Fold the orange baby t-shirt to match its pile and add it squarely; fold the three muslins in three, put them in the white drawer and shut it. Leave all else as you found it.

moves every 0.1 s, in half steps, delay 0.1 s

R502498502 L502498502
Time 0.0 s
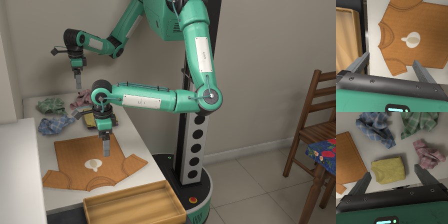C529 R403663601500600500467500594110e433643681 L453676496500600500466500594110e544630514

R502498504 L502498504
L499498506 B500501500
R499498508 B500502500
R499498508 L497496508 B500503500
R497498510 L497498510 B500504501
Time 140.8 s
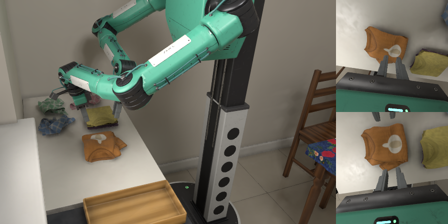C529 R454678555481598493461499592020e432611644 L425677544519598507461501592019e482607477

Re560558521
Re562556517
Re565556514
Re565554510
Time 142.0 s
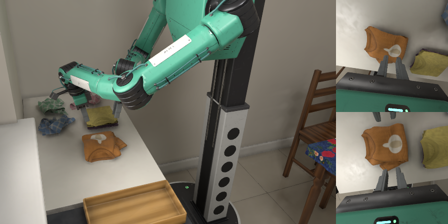C529 R454678555481598493461499592020e472641650 L425677544519598507461501592019e482607477

hold
R504498498 L504498496 B500499500
R507498495 L507498495 B500498500
R507498491 L507498491 B500496500
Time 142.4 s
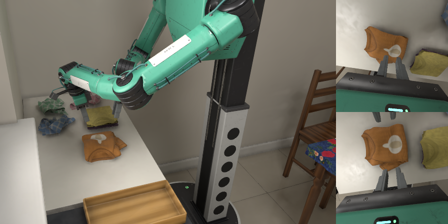C529 R454678555480598493461499592020e472641650 L425677544519598507461501592019e482607477

R505498489 L507498491 B500494500
R508498487 L508498487 B500493500
R510498485 L508498485 B500492500
R510498483 L510498481 B500490500
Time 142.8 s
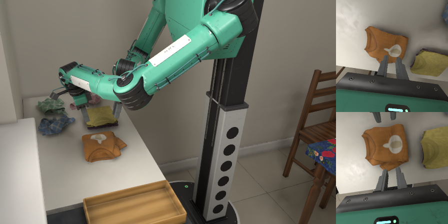C529 R454678555480598493461499592020e472642649 L425677543519598507461501592019e482608477

R510498479 L512498479 B500489500
R511498477 L513498477 B500488500
R513498475 L513498475 B500487500
R513498473 L513498473 B500485500
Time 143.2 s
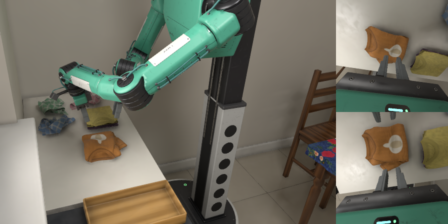C529 R454678555480598493461498592020e470643649 L425677543519598507461501592019e483608477

R515498474 L515500472 B500485500
R515498472 L515500472 B500484500
R515498472 L516498470 B500484500
R516498470 L516498470 B500483500
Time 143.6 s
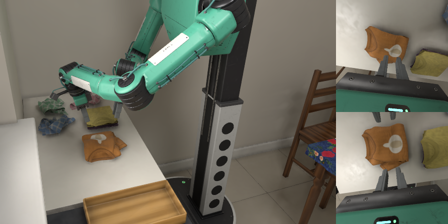C529 R454678555480598493461498592020e469645648 L425677543519598507461501592019e483608477

R514498469 L516498470 B500483500
R516498468 L516498470 B500483500
R516498470 L516498468 B500483500
R516500470 L516498470e513492473 B500483500
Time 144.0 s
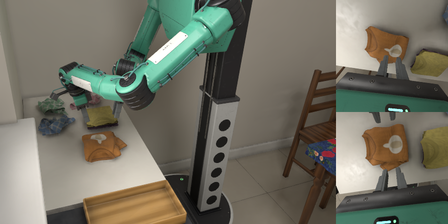C529 R454677555480598493461498592020e467646648 L425677543519598507461501592019e484608478

R516498470 L516498470 B500483500
R516498470 L513498471 B500483500
R515498472 L513500471 B500484500
R513498473 L513498473 B500485500
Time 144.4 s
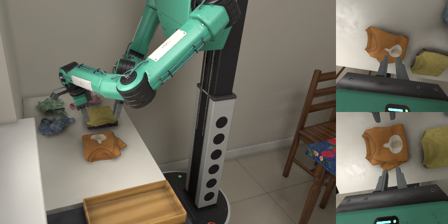C529 R454678555480598493461498592020e466647648 L425677543519598507461501592019e485607479

R513498475 L515498474 B500486500
R513498475 L513498475 B500487500
R510498479 L510498479 B500488500
R510498481 L510498483 B500489500
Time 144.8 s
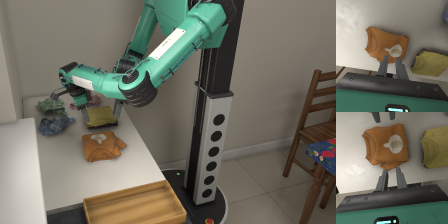C529 R455678555480598493461498592020e465647648 L426677543519598507461501592019e486606481

R510498485 L510498483 B500490500
R510498487 L508498487 B500492500
R507498489 L507498489 B500493500
R505498491 L507498491 B500494500
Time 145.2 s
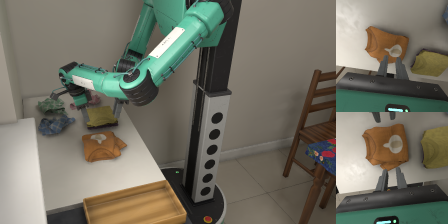C529 R454678555480598493461498592020e464647648 L425677543519598507461501592019e487606482

R505498493 L505498493 B500496500
B500498500
hold
hold
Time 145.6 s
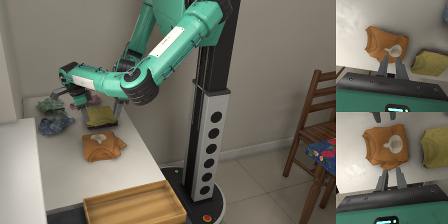C529 R454677555480598493461498592020e464647648 L425677543519598507461501592019e487606482

hold
hold
R506506485500500500513 L506506483500500500513
R512516465500500500510 L510516463500500500511
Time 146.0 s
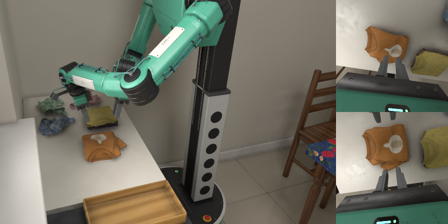C529 R454677555480598493461498592020e464647648 L426677543519598507461501592019e487606482

R518532446 L515532441
R522544436 L518546432
R519554440 L518556436
R516558450 L514560447
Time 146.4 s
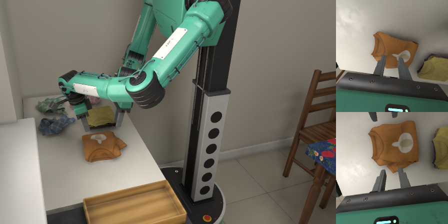C529 R457684544480598494461498592030e467646639 L428684532519598507461501592030e493607478

R513566461 L510566463
R509570471498500500497e509494473 L507572473498500500497e505518513
R506562481e502494480 L506562485
R503548488e491494487 L503548490
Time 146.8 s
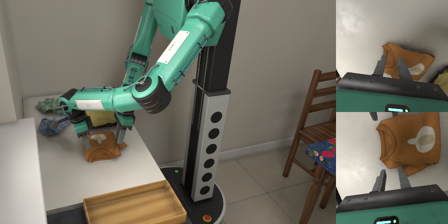C529 R460698535480598494461498592028e471645631 L430698522520598507461501592029e496610478

R502524496e491496493 L500524498
Re494498497
R502498502 L502498502
hold
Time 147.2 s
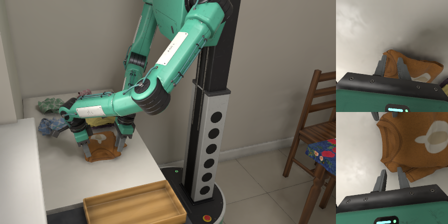C529 R460705533480598493461498592027e470645629 L430705521520598507461501592027e496612480

hold
hold
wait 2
R499498506 L499498506
L499498508
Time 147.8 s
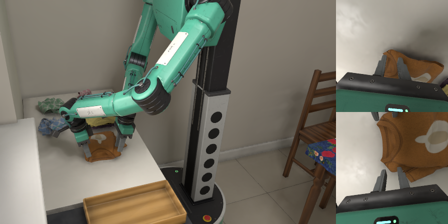C529 R460705533481598493461499592027e470645629 L430705521520598507461501592027e496612480

hold
hold
hold
R500508500 L502508496500500500503
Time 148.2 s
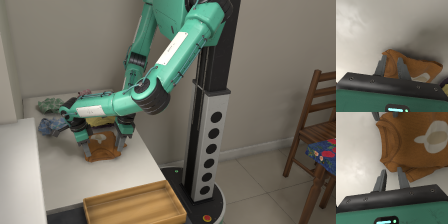C529 R460705534481598493461499592027e470645630 L430705522520598507461501592027e496612481

R500516498 L503516494
R502514498e485492492 L502512496
Re466488494
Re458486495
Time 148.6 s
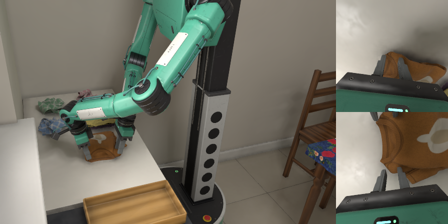C529 R460708533480598493461499592027e469644629 L430707520520598507461501592030e496613481

R500506500 L502506500
R500516498 L503514494
R502514498498500500500 L503514494
R502504500
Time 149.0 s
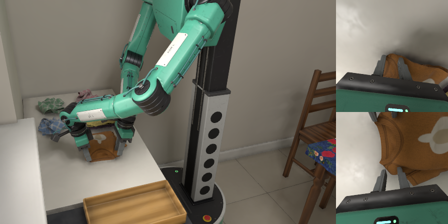C529 R460710533480598493461499592027e465643628 L430709519520598507461502592030e496614482

hold
L502498504
hold
R502500502 L502500502
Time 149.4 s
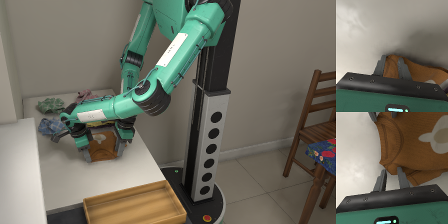C529 R460710532480598492461499592027e465643628 L430710519520598507461501592030e496614482

R500504500 L502504502502498500500
R500504500 L502506502
R500504502 L502506502500500500500
R500504502 L504504502
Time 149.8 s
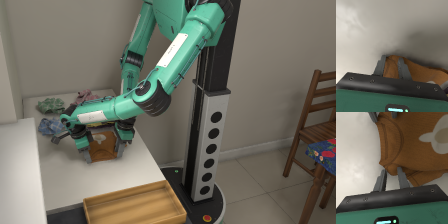C529 R460711532480598493461499592027e465643628 L431711519520598508461500592030e497615482

R500506502 L504506502
R498506502
R498506502500500500492 L504504502500500500490
L504504502498500500490
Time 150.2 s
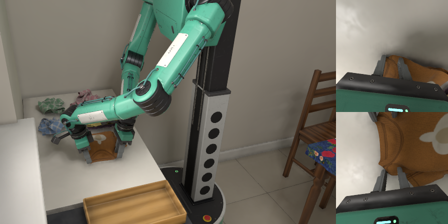C529 R460712532480598492461499592027e465643627 L431711519519598508461500592030e497615483

R500504502500500500490 L504504502498500500490
R500506502 L504506500498500500503
R500504502500500500509
L504504502
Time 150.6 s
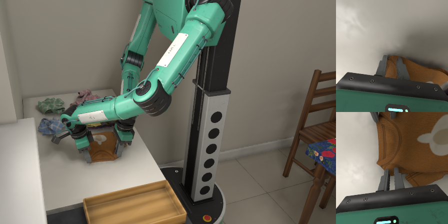C529 R460712532480598493461499592012e465643627 L431711520519598507461500592023e497615483

L502504502500500498500
hold
R500506504500500500490 L504506502498500500490
R500506504500500500490 L504504502498500500490
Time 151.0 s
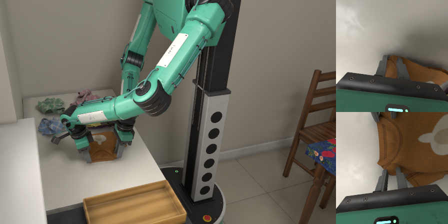C529 R460712532480598493461499592021e465643627 L431711519519598508461500592023e497615483

R500504504500502500496
R500506504500502500503
R500506504500500500495 L504506500498500500494
hold
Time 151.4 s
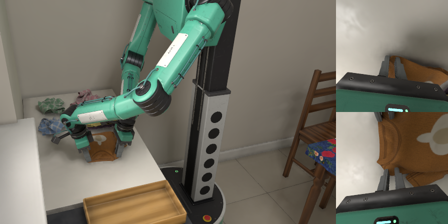C529 R460712532480598493462499592014e466643627 L431711520519598508461500592007e496615483

R500504504 L504504500
hold
R500506502500500500495
hold
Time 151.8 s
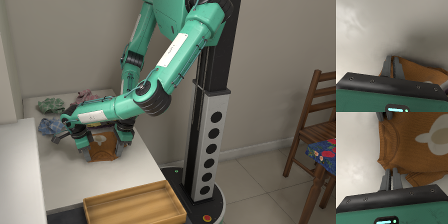C529 R460712532480598493461499592000e465643627 L431711520519598507461501592007e496615483

L504506500
R500504504
hold
hold
R500506504 L504504500
hold
hold
L504506500
hold
hold
hold
L504504500
hold
L504506500
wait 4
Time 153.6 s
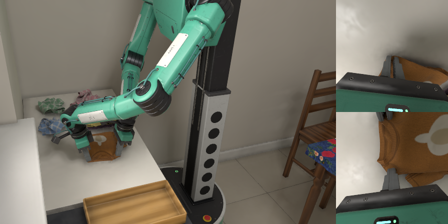C529 R460712532480598493461499592000e465643627 L431711520519598507461501592007e496615483

L504504500
hold
L504506500
hold
hold
hold
hold
hold
L504504500
hold
L504506500
hold
hold
hold
hold
hold
hold
hold
L504504500
hold
L504506500
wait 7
L504504500
hold
L504506500
hold
hold
hold
hold
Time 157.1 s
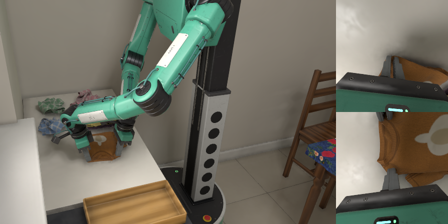C529 R460712532480598493461499592000e465643627 L431711520519598507461501592007e497615483

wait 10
R502490502502500500510
R504480502506502503509e485490488
Re472484485
R502494502502500500500e463482488
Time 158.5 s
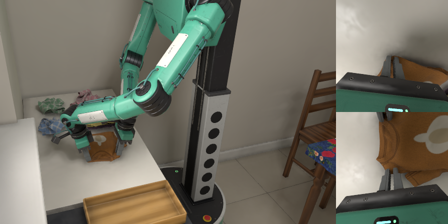C529 R460710532479598495462496592008e465642626 L431711520519598507461501592007e497615483

R500498504500500498522e463482490
R500498500504500500500e478482479
R503498494510500503500
R505498493510500503500
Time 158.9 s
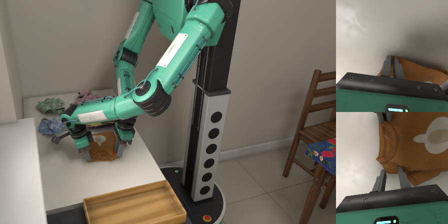C529 R460710532479598498462494592030e458638623 L430711520519598507461501592007e497615483

hold
hold
hold
hold
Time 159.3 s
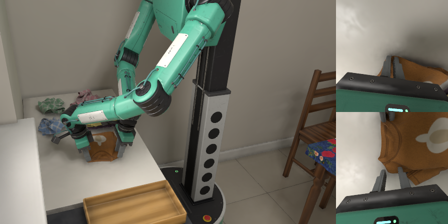C529 R460710531478597501462490592030e459637620 L430711520519598507461501592007e497615483

hold
hold
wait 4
R500494504498498500500 L504498500
R497488508494498499500 L504490502498500498513
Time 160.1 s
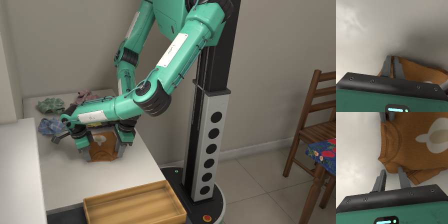C529 R460710531478598501462490592030e459637620 L431711520519598507461501592007e497615483

R495486511492500497500 L503480508
R494488513490500497500 L500474516500500500516
R492492515492500497500 L499474522500500500500
R492496515494500499500 L499482526
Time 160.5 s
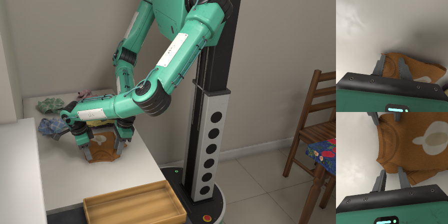C529 R459707533479598495461496592030e457638625 L431707521520598507461501592033e497614482

R495504511496500500500 L499496524
R497510506 L500512516
R500514504 L501522508
R502512502 L502522504
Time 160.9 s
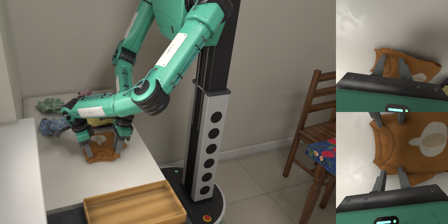C529 R458709534480598493461499592030e456639628 L430708525520598507461501592033e496615483

R502508502 L502514502
hold
hold
hold
hold
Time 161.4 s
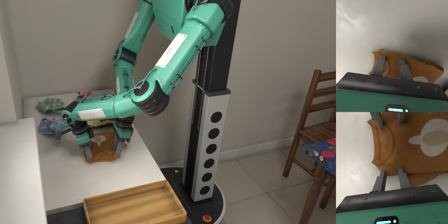C529 R458710534480598493461498592030e456639628 L430710525520598507461501592033e495616485

R500500502 L502502502
R500502502 L504502502
R500504502 L504504502
R500506502
R500506502
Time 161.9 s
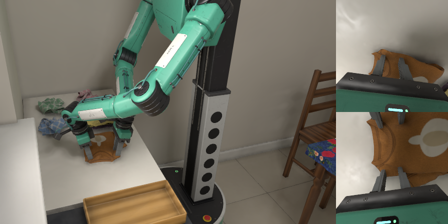C529 R458711534480598493461498592030e456639628 L430711526520598507461501592033e495616485

R500506502
R498504502
R500504502500500500490 L504506502498500500490
R500504502500500500490 L504506502498500500490
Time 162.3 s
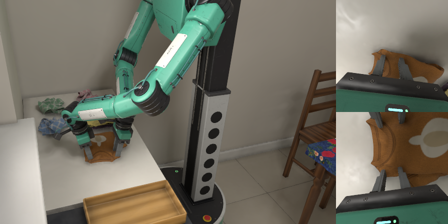C529 R458712534480598493461498592030e457639628 L430710526520598507461501592031e495616485

hold
L502504500
R500504502500500500492 L504504500500500498490
L504504500500500500490
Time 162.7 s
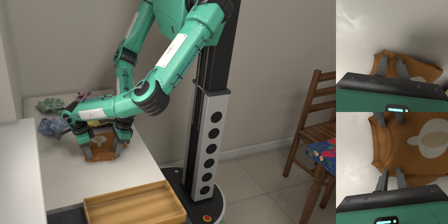C529 R458712534480598493461498592020e457639628 L430711526520598507461501592021e495616485

L504504500498500500503
R500504502
R500504502498500500495 L502504502500500500491
hold
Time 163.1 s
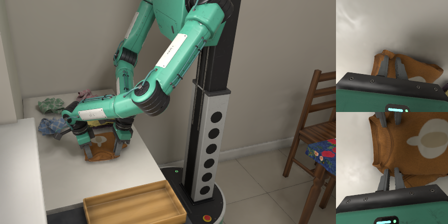C529 R458712534480598493461498592007e457639628 L431711526520598507461501592013e495616485

R498504502500500500495
hold
L504506500
hold
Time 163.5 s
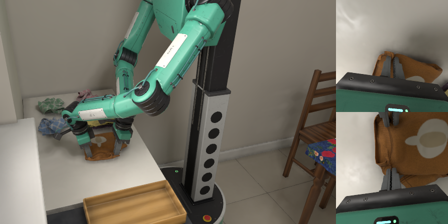C529 R457712534480598493461498592002e457639628 L431711526519598507461501592007e496617485

L504504500
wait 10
R500506502
hold
R500504502
L504506502498500498495
hold
L502504500
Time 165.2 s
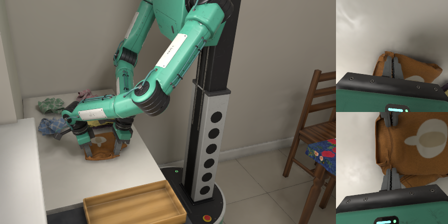C529 R457712534480598493461498592002e457639628 L431711526520598507461502592003e495617485

hold
hold
hold
L504506500
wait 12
R500496504 L502498502
R499486508 L502488504500502500500
R497474510 L501476508
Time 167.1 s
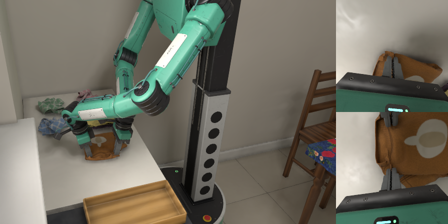C529 R457712534480598493461498592002e457639628 L431710526520598507461502592003e495617485

R499462512500500498500 L499466510
R498458516 L499462512
R498460518 L498462514
R498460518 L498462516
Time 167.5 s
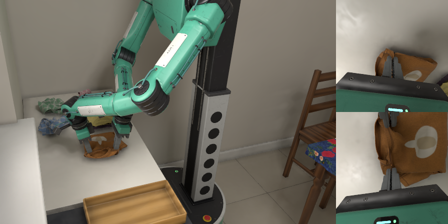C529 R457705536481598493461499592002e454639631 L430705527520598507462502592003e495615483

R496462520 L496462518
R495462522e480496516 L496462520
R495462524e478494518 L495462522
R495462526 L495462522
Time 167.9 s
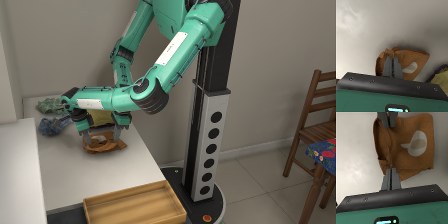C529 R456697540481598493461499592002e451639635 L429697530520598507461502592003e494613482

R495462526 L495460526
R495464528 L495462526
R495466528 L495464528
R493468529 L495466528e484488502
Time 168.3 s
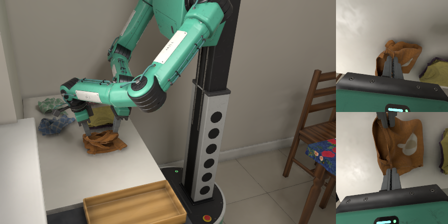C529 R455689545481598493461499592002e448639639 L428689535520598507461501592003e493611482

R495468530 L495468530
R494472532 L495470530
R494474532 L495472530
R494476532 L495474530
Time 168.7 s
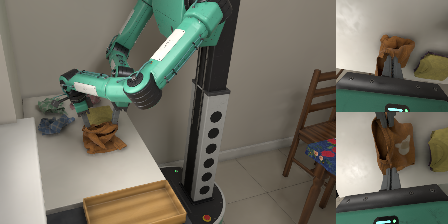C529 R453683551481598493461499592002e445638644 L427683541520598507461502592003e489609483

R494476534e483492526 L494476532
R494478536 L494476534
R492478535 L492476533
R492478535 L492478535
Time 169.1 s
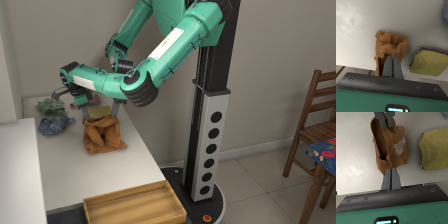C529 R452678557481598493461499592002e442637650 L426678547520598507461502592003e486608485

R492478537 L494478536
R494482538 L494478538
R493482539 L491480539
R491482541500502500500 L491482541
